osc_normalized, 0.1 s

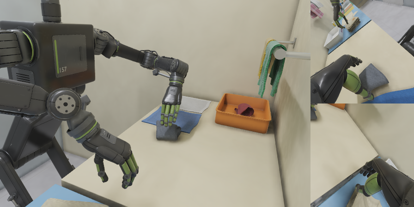R 456 -256 929, 1 0 -100, 89 45 1, 34, tips 15 22 124, 21 71 125, 4 71 126, -12 72 121, -27 73 109. L 422 206 910, -1 8 -100, -10 99 8, 96, tips 15 11 123, 21 -105 125, 4 -105 125, -13 -106 122, -28 -103 103. Base. Camera 712 -644 1293, -36 87 -34, 92 40 5

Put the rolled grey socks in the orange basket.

[0.000, 0.000, 0.000, 0.000, 0.000, 0.000, 0.28, 0.000, 0.000, 0.000, 0.000, 0.000, 0.000, 0.000, 0.000, 0.000, 0.000, 0.000, 0.000, 0.000, 0.000, 0.000, -0.001, -0.006, -0.016, 0.000, 0.000, 0.000, -1.00, 0.000, 0.000, 0.000, 0.000, 0.000, 0.000, 0.000, 0.000, 0.000, 0.000, 0.000, 0.000, 0.000, 0.000, 0.000, 0.000, 0.000, 0.000]
